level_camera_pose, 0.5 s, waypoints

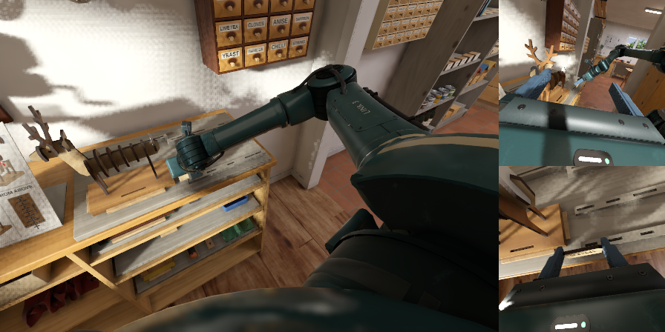R -186 446 460, -33 76 56, 86 0 51, 69. L -490 265 173, 69 -10 72, 72 0 -69, 110. Base. Head -40 44. Camera 545, 0 69 72, 100 0 0
R454612365467576556586500551069 L378566293569490572572500431110 B500500500 E500500

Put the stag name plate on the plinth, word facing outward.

R425611355468578553586500551059 L378566293569490572572499431110
